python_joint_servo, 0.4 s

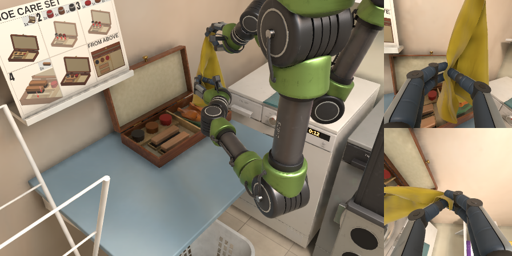R joints -30 6 138 -25 -112 35, 543 -117 1347, 93 -29 -22, 18 -17 97, 0, tips 0 -3 143, 12 1 147, -12 1 146. L joints -25 -9 101 91 -40 -1, 547 -76 1192, 91 -42 5, -42 -91 0, 0, tips 0 7 143, 12 -8 146, -12 -8 146. Torso joints 839. Base. Camera -179 808 1815, 53 -61 -59, -75 -66 -1
right.servo_j([-0.532, 0.100, 2.411, -0.445, -1.946, 0.606])
right.gripper.move(0.000)
right.move_thumb(0.000, -0.003, 0.143)
right.move_index(0.012, 0.001, 0.147)
right.move_middle(-0.012, 0.001, 0.146)
left.servo_j([-0.443, -0.151, 1.764, 1.581, -0.690, -0.017])
left.gripper.move(0.000)
left.move_thumb(0.000, 0.007, 0.143)
left.move_index(0.012, -0.008, 0.146)
left.move_middle(-0.012, -0.008, 0.146)
torso.move(0.839)
base.move(0.000, 0.000, 0.000)

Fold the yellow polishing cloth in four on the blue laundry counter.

right.servo_j([-0.533, 0.100, 2.411, -0.446, -1.947, 0.607])
right.move_thumb(0.000, 0.022, 0.126)
right.move_index(0.012, -0.023, 0.131)
right.move_middle(-0.012, -0.021, 0.132)
left.move_thumb(0.000, 0.009, 0.144)
left.move_index(0.012, -0.006, 0.146)
left.move_middle(-0.012, -0.009, 0.146)
